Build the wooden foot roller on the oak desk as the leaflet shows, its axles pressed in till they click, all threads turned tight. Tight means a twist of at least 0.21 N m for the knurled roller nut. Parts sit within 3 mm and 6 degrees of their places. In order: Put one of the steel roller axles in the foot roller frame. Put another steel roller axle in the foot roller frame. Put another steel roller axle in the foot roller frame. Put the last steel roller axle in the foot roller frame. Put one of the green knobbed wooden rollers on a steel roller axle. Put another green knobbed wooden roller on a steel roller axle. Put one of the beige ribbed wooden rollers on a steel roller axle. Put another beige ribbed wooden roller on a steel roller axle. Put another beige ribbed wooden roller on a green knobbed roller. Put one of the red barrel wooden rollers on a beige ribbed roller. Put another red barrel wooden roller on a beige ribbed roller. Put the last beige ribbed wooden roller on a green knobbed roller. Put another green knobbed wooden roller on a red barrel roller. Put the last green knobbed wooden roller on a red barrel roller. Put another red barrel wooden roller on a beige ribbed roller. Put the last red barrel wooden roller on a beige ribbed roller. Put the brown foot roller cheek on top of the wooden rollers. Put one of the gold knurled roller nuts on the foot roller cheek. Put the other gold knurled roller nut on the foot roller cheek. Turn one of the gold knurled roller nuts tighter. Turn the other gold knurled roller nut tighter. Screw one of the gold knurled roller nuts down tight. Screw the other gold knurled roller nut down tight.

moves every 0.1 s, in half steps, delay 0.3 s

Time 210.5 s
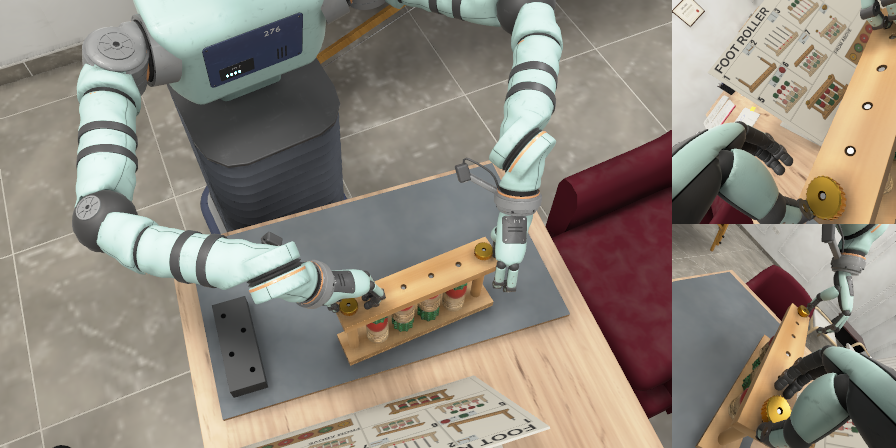C560 R494729351501600500598499521035t511514604i518562606m504562605e405698373 L551729364500600500503500600038t513488605i518438605m503438605e566685460

Lt502498500
Lt503498500
Rt501503499
Rt501502499
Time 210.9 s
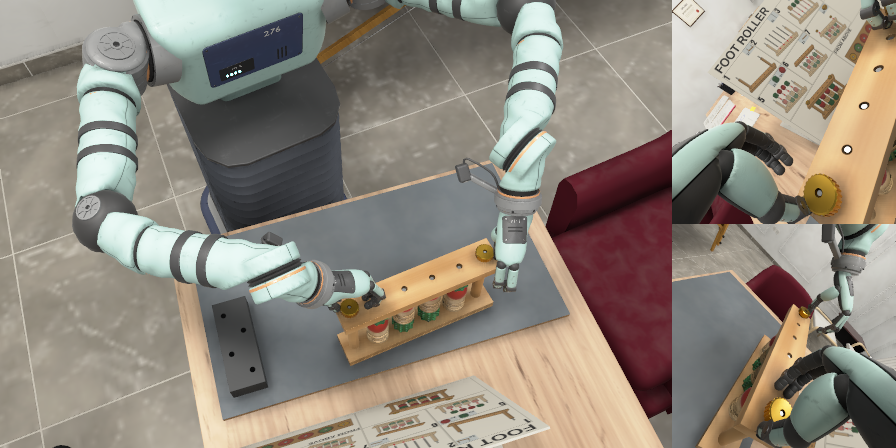C560 R494729351501600500598499521034t511516605i518562606m504563605e405698373 L551729364500600500503500600034t512485605i518438605m503438605e566685460

hold
hold
Lt504500500
Rt500496500i500503500m500503500
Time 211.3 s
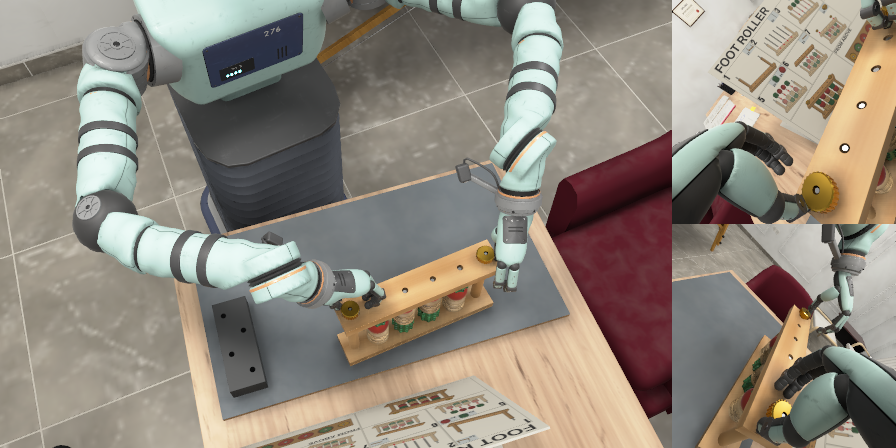C560 R494729351501600500598499521032t513518604i518562606m504563605e405698373 L551729364500600500503500600032t512483605i518438605m503438605e566685460

R496494504t500491500i500507500m500506500 L498492502t504501500
R497490506t499492501 L500490502
R495486509 L500486502t504501500
R495484509 L500482502
R496480504 L500478502
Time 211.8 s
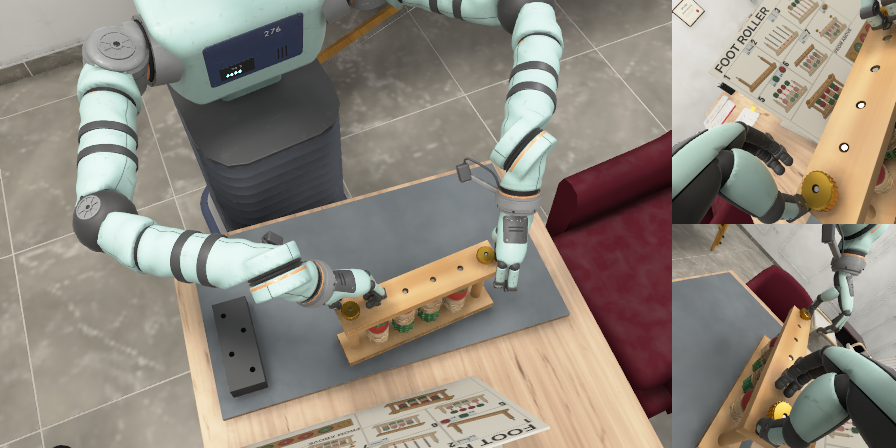C560 R494729351501600500598499521037t513515604i518565606m504565605e405697373 L552729364500600500503500600032t512483605i518438605m503438605e566685460

R498478502 L498476502t503504500i500497500m500496500
R498478502 L498478502t500507500i500494500m500493500
R498480502 L498480502t498506500
R498488502 Lt497503500m500497500
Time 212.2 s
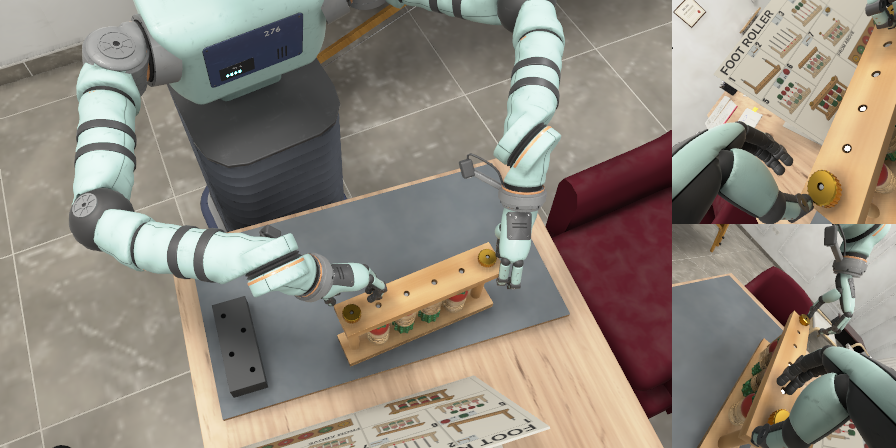C560 R494726352501600500598499521046t513510605i518569606m504568605e405696373 L552726364500600500503500600033t515484605i518438605m503438605e566684460

hold
hold
hold
R498496500500504500500t500501500i500499500m500499500 L496496504500502500500t500498500i500501500
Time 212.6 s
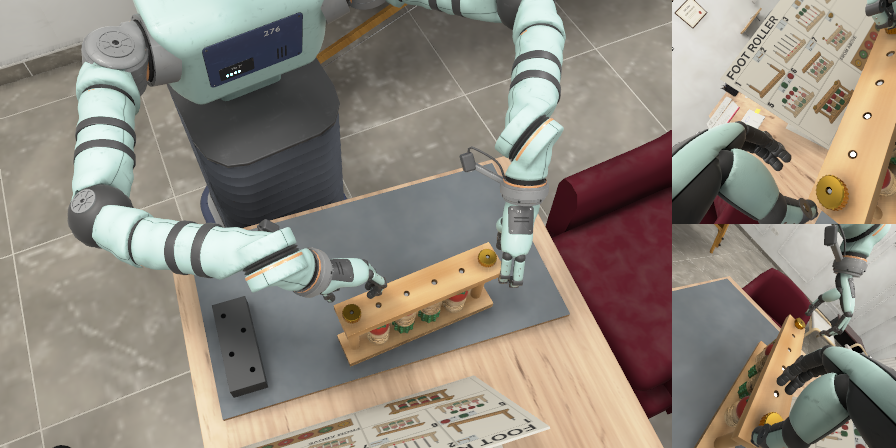C560 R494723352501600500598499521046t513510605i518569606m504568605e405694373 L552723364500600500503500600045t514490605i518432605m503431605e566682460

R499498492500516502500t500504500i500498500 L489498513500516498500t500496500i500502500m500501500
R498500482500528502500t501512498i500493499m500496499 L480500522500530498500t500491499i500505500m500503500e505504508
R498500478498534500500t500503500i500498500m500499500 L476500525498534500500t499500500i500501500m500502500e507510509
R498500482498540500500t500498500i500501500 L480500524500540500500t500502500
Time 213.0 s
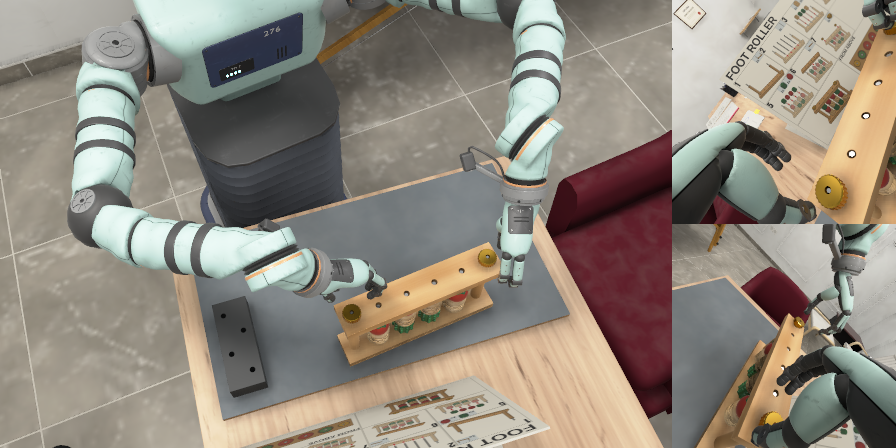C560 R494723352500600500598500518045t513510605i518568606m504568605e405694373 L552723364500600500505500600044t513489605i518432605m503431605e566682460

R497500490500562500500 L488500515502558500500
R498498498500582500500 L494498505502576500500
R498496500498590500500 L498498500500586502500
R498496502500586498500 L498498502500582502500
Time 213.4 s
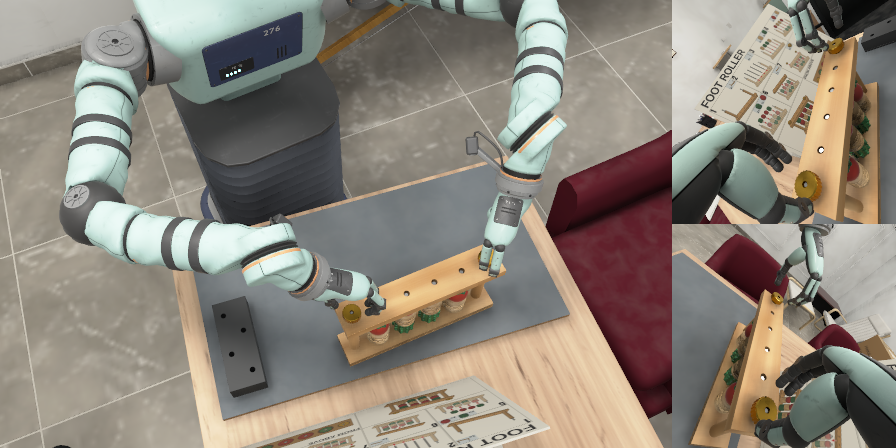C560 R494723347499600500599501488039t513514605i518566605m504567605e403692373 L548724369501600500535500594040t513487604i518434605m503433605e568684463

R498496502500554498500 L498498504500550500500
R498496502 L496496502500518498500
L496496502
hold
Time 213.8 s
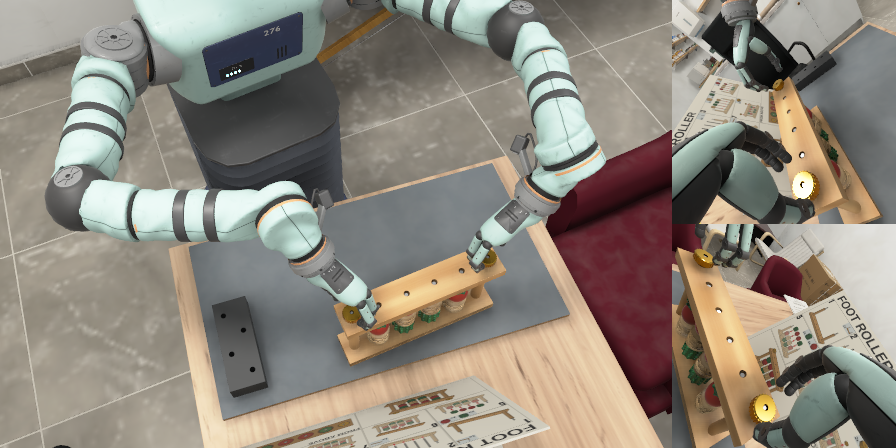C560 R494724347500600500573500432041t513513605i518567605m504567605e402683373 L548724369500600500581500558041t513487604i518434605m503433605e562691453

R498498502 L498498502500498500500
R500512502 L498510504
R500524504t500503500i500497500m500497500 L499522506t500497500i500502500m500503500
R498522504t500504500m500499500 L498524504t500496500m500501500
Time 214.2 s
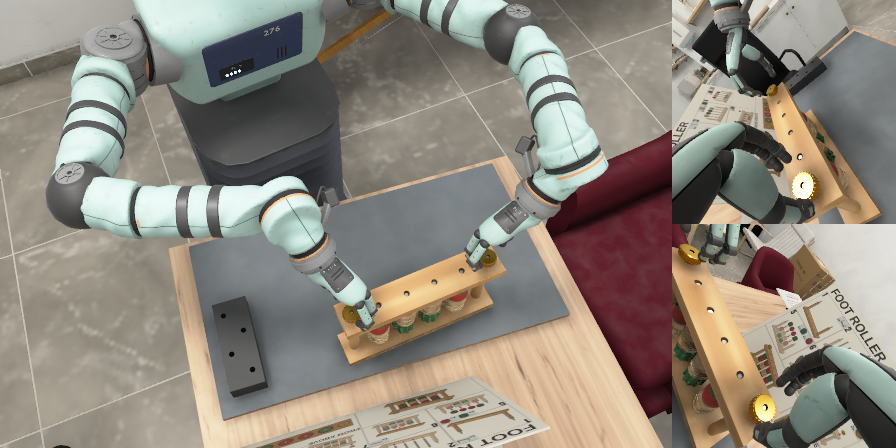C560 R494723347500600500571500430041t513513605i518567605m504567605e403682374 L547724369500600500583500555041t513487604i518434605m503433605e561691451

R498516502t501514498i499491499m500495499 L498516502t501486498i500509499m500504499
Rt500502500i500499500m500499500 Lt500498500i500501500m500501500
Rt500511498i500492499m500495499 Lt501489498i500507499m500506499
Rt499496500i500498500m500498500 Lt499503501i500501501m500502501
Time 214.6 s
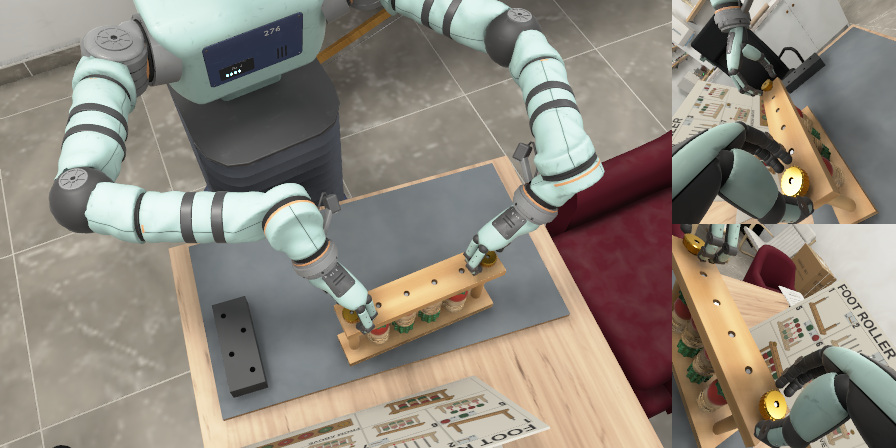C560 R494728347499600500571500430036t513516605i518564605m504565605e403684373 L547729369500600500583500555037t513484604i518436605m503435605e561693452

R498498502i500496500m500493500 L498498502i500506501m500506501
R498498502t500502500i500499500m500500501 Li500498501
Rt501516497i500491498m500497499 Lt500502500m500506500
Rt503527491i499484495m500494497 Lt500498499i500503499m500501499
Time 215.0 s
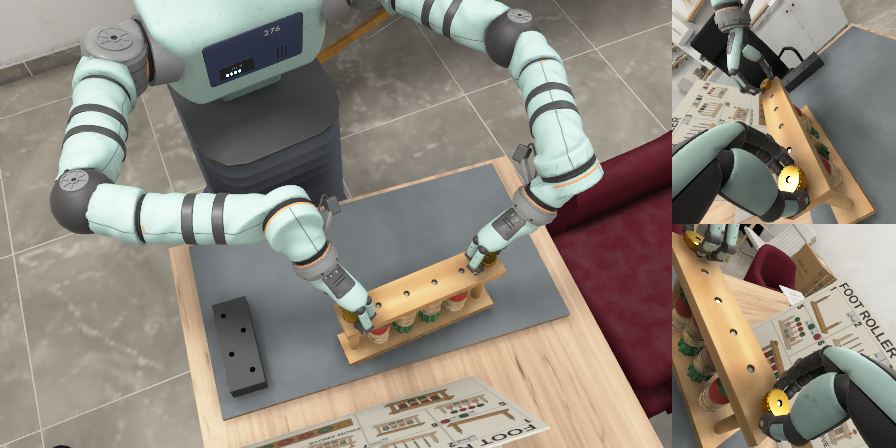C560 R494729347500600500571500430027t513520604i518559605m504561605e403685373 L548729369500600500583500555028t513480604i518441605m503439605e561694452

Rt503527489i499482494m500492497 L498496504t501486497i499512497m500504498
Rt503527489i499480493m500491497 Lt502475493i499518495m500507497
Lt503475491i499518494m500509496
hold
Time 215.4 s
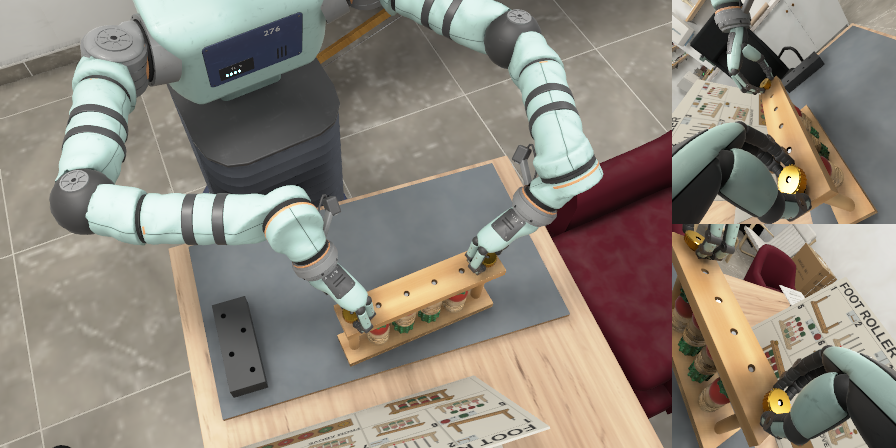C560 R494729348500600500571500430021t513524604i518558605m503558604e403685373 L547729369500600500583500555026t513481604i518442605m503443605e561694452

Lt503475491i499519494m501509497
Rt501520493i500485496m501494499 Lt503473489i499521492m501510496
Rt501519494i500486496m501495499
Lt503472489
R498496502500504500500
R498496502500516500500t501522492i498484495m500493498
R498496502500528500500t502523491i498483494m500493497
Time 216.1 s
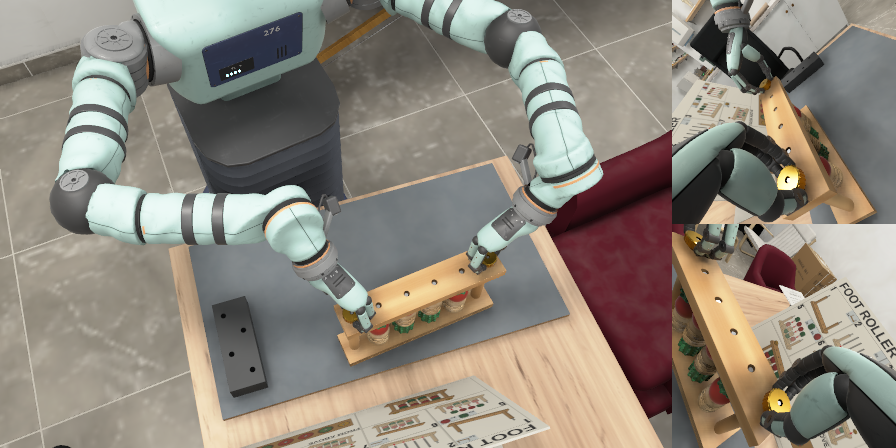C560 R494729347500600500571500430021t513524604i519557605m504558605e403685373 L547729369500600500583500555021t512477604i517444605m503444605e562694452

R498496502498534500500t502519494i499486496m500494498
R498496500498534500500t503520493i499485495
R496496500500522500500t505523491i499483494m500492497
Rt507526489i498481493m500491497
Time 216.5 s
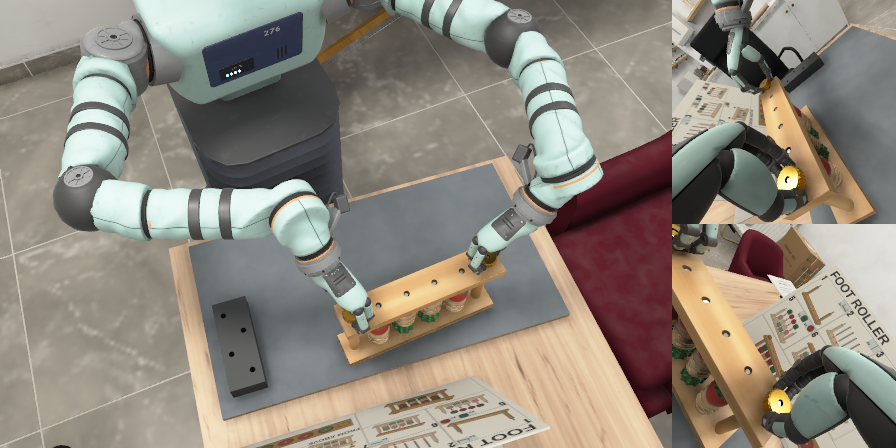C560 R494729348500600500560500420021t511524604i518557605m504559605e404683373 L547729369500600500583500555021t512477604i517444605m503444605e562694452

Rt508527489i498481493
hold
R496496500500504500500t509527489
R496496500500518500500
R496496500500530500500
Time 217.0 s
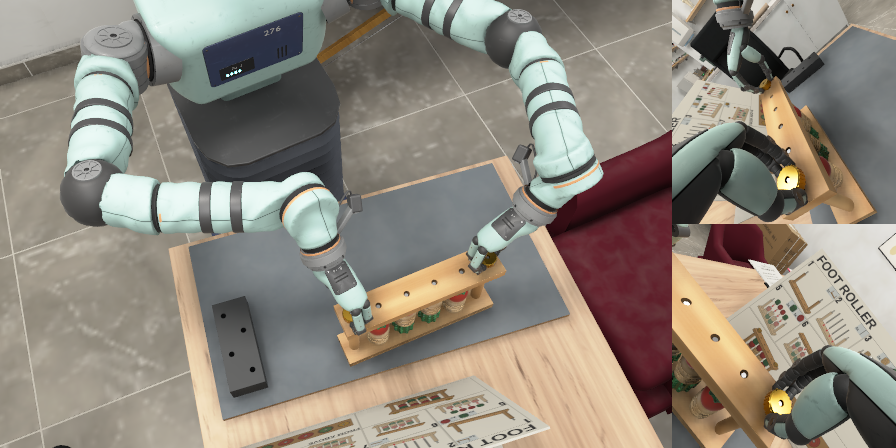C560 R494729348500600500549500413020t509525604i518557605m503559605e407681374 L547729369500600500583500555021t512477604i517444605m503444605e562694452

R494496501500524500500
R494496501t511527488
hold
hold
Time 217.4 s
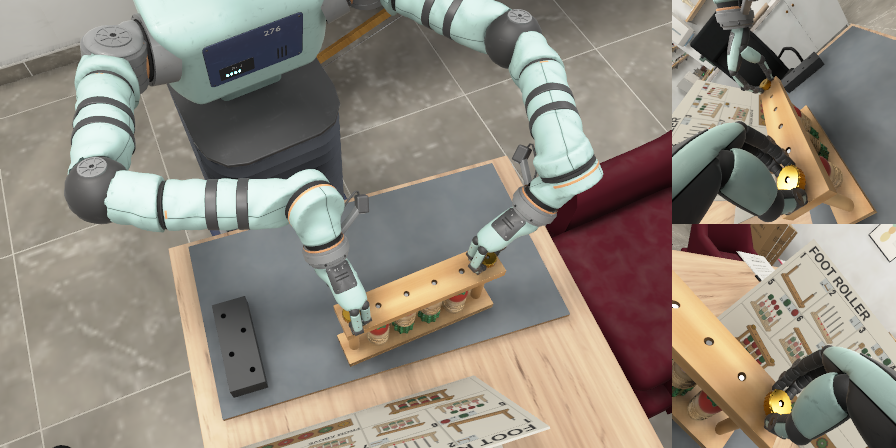C560 R494729348500600500538500408020t508524604i518556605m503559605e410680375 L547729369500600500583500555021t512477604i517444605m503444605e561694452

R496496502500500500500
hold
Rt512527488i498481493
hold
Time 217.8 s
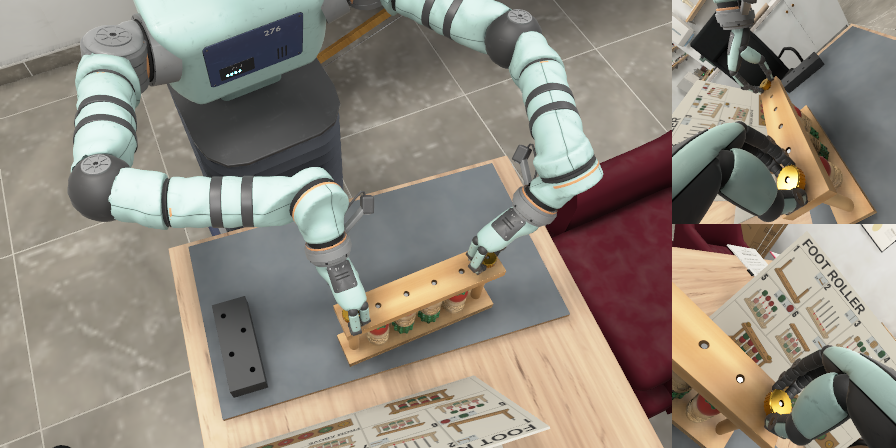C560 R494729348500600500535500406020t509525604i519556605m503559605e411680375 L547729369500600500583500555021t512477604i517444605m503444605e562694452

R498496502500500500500
hold
Rt513527488
hold
Rt509520493i499486496m500493498 Lt503480493i500515495m501507498
Rt494504499i500497499m500498499 Lt501494499i500505499m500502500
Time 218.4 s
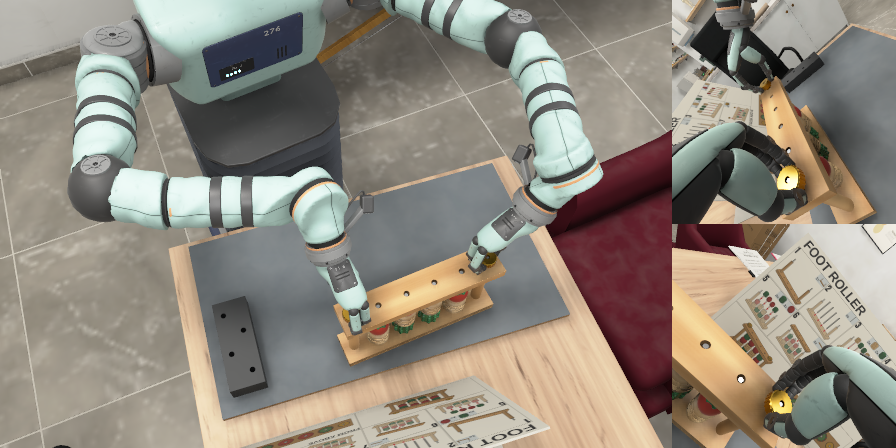C560 R495729348500600500536500407020t510525604i518556605m503559605e411680375 L547729369500600500583500555021t512477604i517444605m503444605e562694452

Rt488491502i501504500m500502500 Lt500501500i499500500m500499500
Rt488489503i501505501m500503501 Lt500502500i499499500
Rt489491501i500505500m501503500 Lt500502500i499499500m500499499
Rt492496500i500504500m500503500 Lt500503500i500499499m500499499
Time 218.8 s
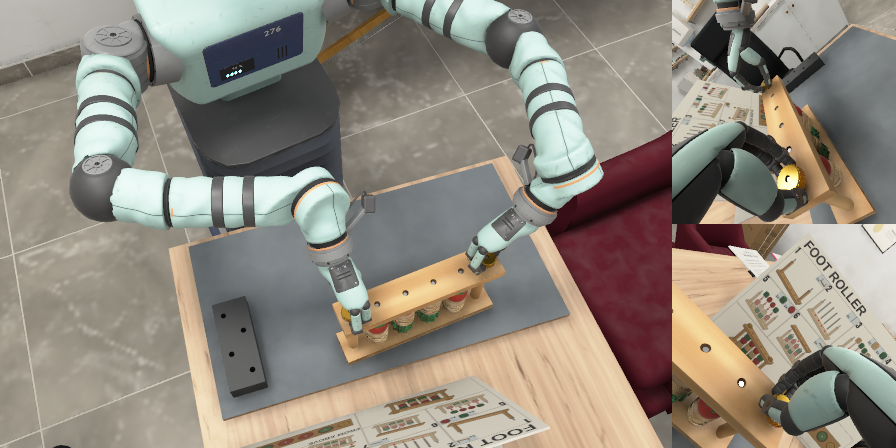C560 R495729348500600500535500406011t523532602i518553604m502558605e411680375 L547729369500600500583500555022t512478604i518442606m503443606e562694452

R496498500t496492500i500507501m500506500 Lt500506500i500495499m500495499
Rt498487500i500510501m500509500 Lt500510500i500490499m500489500
Rt500488500i500507500m501506500 Li500491500m500491500
Rt502494500m501502500 Li500496500m500496500
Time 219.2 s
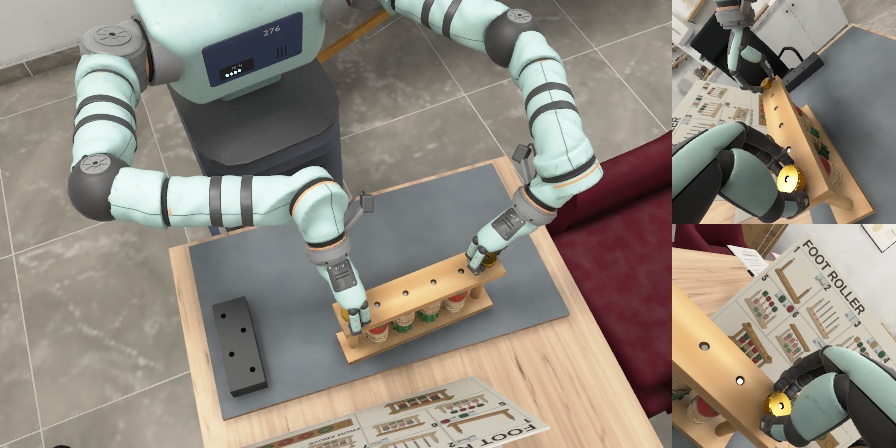C560 R494729348500600500535500406028t511520604i518559605m503562605e411680375 L547729369500600500583500555028t512480604i518440605m503441605e562694452

Rt502499500
Rt502501500
hold
hold
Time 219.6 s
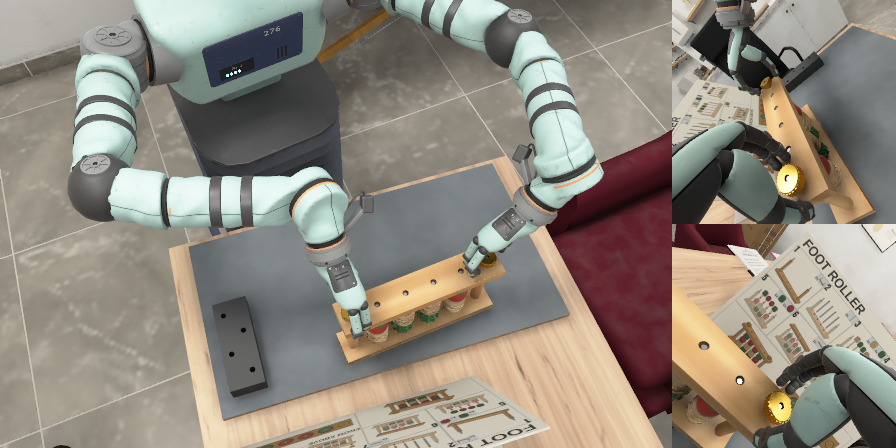C560 R494729348500600500535500406046t512509604i518568605m504568605e411680375 L548729369500600500583500555045t512489604i518431605m503432605e562694452

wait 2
R498492502500498500500 L496492502500498500500
R496474500500492500500 L496474502500490500500
R488454501498484500500 L501454510500482500500
R467446511498474500500 L507446531500474500500
R446446522500468500500 L516444555498468500500
R430448527500464500500 L521448570500464500500
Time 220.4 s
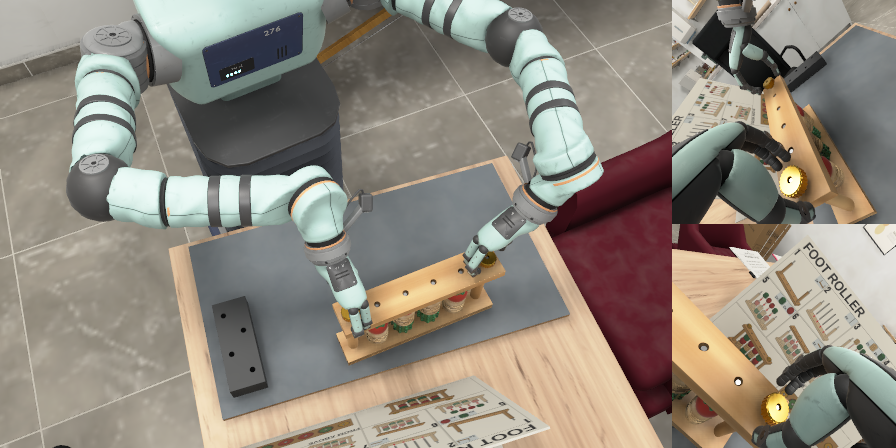C560 R494727348500600500538500407045t513510604i518568605m504568605e410679375 L548727369500600500581500558045t512490604i518431605m503432605e562693453

R427454530500464500500 L524454574500464500500
R438464525502470500500 L519464562500472500500
R455474517502478500500 L513474545502480502500
R477486506 L508486521502490502500
